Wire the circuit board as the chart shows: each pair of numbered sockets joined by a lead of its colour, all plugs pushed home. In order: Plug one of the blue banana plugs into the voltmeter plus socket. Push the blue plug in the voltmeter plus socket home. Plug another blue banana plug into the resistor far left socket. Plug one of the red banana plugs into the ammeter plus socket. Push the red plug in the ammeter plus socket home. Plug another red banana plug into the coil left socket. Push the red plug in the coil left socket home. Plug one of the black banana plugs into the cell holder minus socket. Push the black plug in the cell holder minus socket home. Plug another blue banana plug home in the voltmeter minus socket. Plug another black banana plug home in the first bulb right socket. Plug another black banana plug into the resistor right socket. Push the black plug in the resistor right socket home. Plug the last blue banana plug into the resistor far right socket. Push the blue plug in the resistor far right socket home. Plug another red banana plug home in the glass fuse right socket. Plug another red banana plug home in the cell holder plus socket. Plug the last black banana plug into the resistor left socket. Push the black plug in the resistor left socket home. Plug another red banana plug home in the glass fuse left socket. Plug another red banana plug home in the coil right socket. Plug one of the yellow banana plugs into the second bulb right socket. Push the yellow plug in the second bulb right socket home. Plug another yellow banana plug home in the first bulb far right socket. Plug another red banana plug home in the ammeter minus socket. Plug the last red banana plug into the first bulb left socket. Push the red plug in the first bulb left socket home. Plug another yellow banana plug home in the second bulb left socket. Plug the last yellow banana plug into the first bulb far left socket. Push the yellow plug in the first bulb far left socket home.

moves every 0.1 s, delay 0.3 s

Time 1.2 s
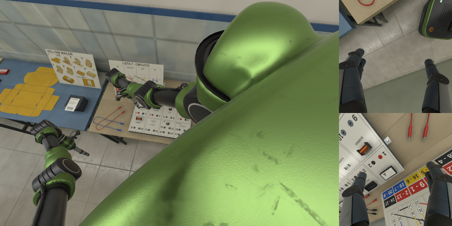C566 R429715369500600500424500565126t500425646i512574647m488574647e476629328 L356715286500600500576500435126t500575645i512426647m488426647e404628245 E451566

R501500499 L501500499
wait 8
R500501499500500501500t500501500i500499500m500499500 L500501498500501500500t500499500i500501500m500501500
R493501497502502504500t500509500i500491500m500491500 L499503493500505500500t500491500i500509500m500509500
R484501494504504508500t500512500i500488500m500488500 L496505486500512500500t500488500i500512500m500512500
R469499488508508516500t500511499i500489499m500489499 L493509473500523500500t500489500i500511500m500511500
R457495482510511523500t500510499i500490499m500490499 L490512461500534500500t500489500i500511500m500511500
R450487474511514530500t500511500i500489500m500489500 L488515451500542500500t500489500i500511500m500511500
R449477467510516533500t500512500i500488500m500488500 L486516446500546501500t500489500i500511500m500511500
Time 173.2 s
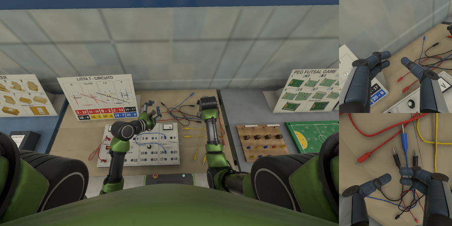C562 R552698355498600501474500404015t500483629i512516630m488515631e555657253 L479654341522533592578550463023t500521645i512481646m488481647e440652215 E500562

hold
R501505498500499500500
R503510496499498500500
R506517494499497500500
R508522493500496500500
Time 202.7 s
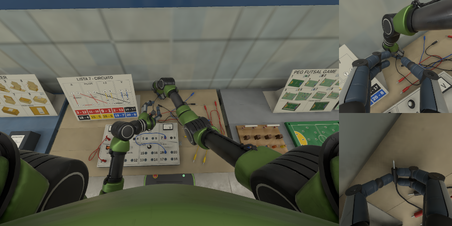C562 R480704394497599510577509437006t500487629i512511629m488510629e531637300 L479654341522533592578550463023t500521645i512481646m488481647e440652215 E500562

R494469489506497502500 L499503518497509508500
R494460483507497503500 L502504518497508507500
R495453478508497503500 L504503515
R497449472508499503500 L504503509
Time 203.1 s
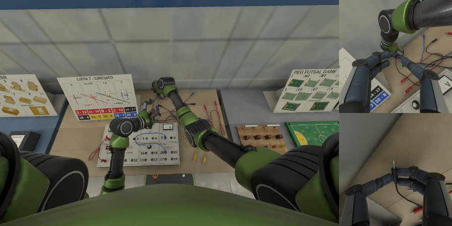C562 R479700393496599512578511438006t500487629i512511629m488510629e531638298 L478654344526536590573553458023t500521645i512481646m488481647e441653219 E500562

R499447468508499503500
R501452466503499501500
R502459465495498499500
R505470465483497495500
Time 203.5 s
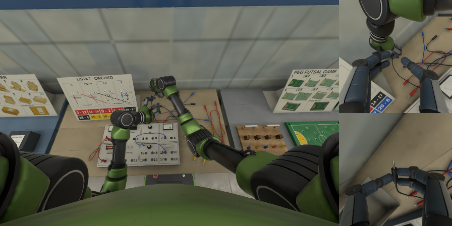C562 R477685386492597521579519441006t500487629i512511629m488510629e534645289 L479655348529539587568556453023t500521645i512481646m488481647e443656228 E500562

R508478464471496492500
R513478463463494488500
R518474463459493486500
R521471466462493486500
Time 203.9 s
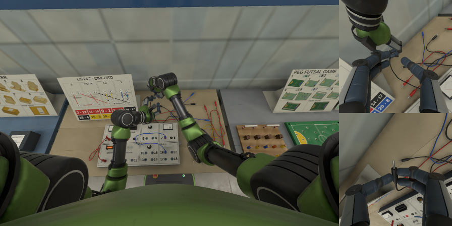C562 R478673376492598518580517442006t500487629i512511629m488510629e535647284 L479655349529539587568556453023t500521645i512481646m488481647e443656229 E500562

R520471472468494488500
R515478481478496491500t500504499i500495497m500495497
R509486489487498495500
hold
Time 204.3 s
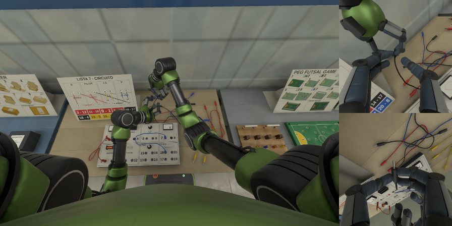C562 R484664362508596473584479450006t500487629i512511629m488510629e531640295 L480655349529539587568556453023t500521645i512481646m488481647e443656229 E500562

R502498498497499499500
R501500499
hold
hold
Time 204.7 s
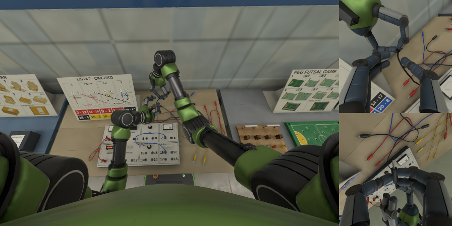C562 R487659358514591460584467456006t500487630i512510629m488510629e529636301 L480655349529539587568556453023t500521645i512481646m488481647e443656229 E500562

hold
hold
L503502502
L506504505500499501500
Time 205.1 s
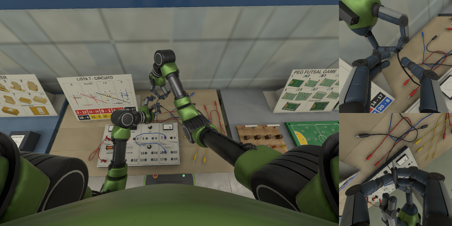C562 R487659358515590459584467457006t500487630i512510629m488510629e529635301 L480655349529539587568556453023t500521645i512481646m488481647e443656229 E500562

L509507511
L512508514500498501500t500496500i500504500m500504500
Rt500506497i500496498 L511507515t500495500m500505500
L510506512t500495500i500504500m500505500
L506504507t500495500i500504500m500505500
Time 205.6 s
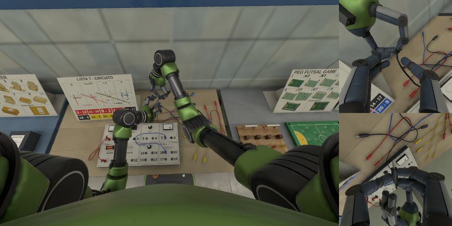C562 R487659358515590459584467457006t500487630i512510629m488510629e529635301 L481656350528539587568556453023t500521645i512481646m488481647e443656230 E500562

L504502504t500496500i500504500m500504500
Lt500497499i500502500m500503499
Lt500490495i500508497m500509496
Lt500483491i500514494m500513494
